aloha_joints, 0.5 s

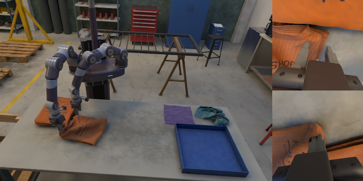R joints 31 44 39 76 10 20 -7, 413 -385 916, 4 5 -100, -54 -84 -6, 2. L joints -67 62 23 66 0 30 -54, 245 -240 897, 0 0 -100, -86 51 0, 43. Torso joints 860. Base. Camera 1458 -247 1952, -75 32 -58, 36 93 5
[-1.165, 1.076, 0.401, 1.146, 0.000, 0.521, -0.938, 0.46, 0.536, 0.771, 0.680, 1.335, 0.171, 0.348, -0.125, 0.02, 0.860, 0.000, 0.000, 0.000]

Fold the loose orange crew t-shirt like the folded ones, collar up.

[-1.164, 1.084, 0.400, 1.140, 0.001, 0.522, -1.018, 0.46, 0.526, 0.771, 0.685, 1.331, 0.205, 0.345, -0.148, 0.05, 0.860, 0.000, 0.000, 0.000]
